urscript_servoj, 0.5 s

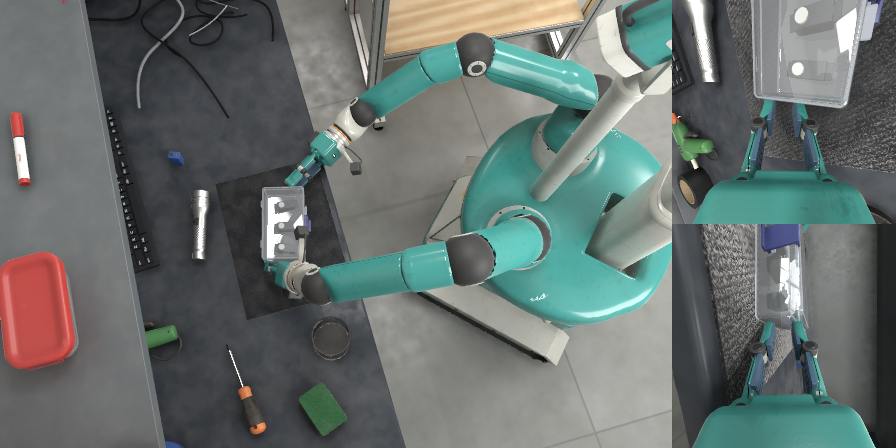R joints -30 70 72 107 39 -43, 581 312 31, 25 95 -18, 21 13 97, 22. L joints 40 18 93 21 37 57, 510 509 40, 56 -9 -82, -75 -46 -47, 22. Torso joints 276. Camera 219 728 1422, 16 -26 -95, -87 -50 -1
servoj([-0.5170, 1.2197, 1.2503, 1.8698, 0.6808, -0.7492]) # right
rq_move(196) # right
servoj([0.6961, 0.3061, 1.6194, 0.3605, 0.6384, 0.9917]) # left
rq_move(196) # left
set_torso([0.276])

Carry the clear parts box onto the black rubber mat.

servoj([-0.5186, 1.2267, 1.2427, 1.8589, 0.6853, -0.7442]) # right
servoj([0.7001, 0.3149, 1.6168, 0.3813, 0.6467, 0.9715]) # left
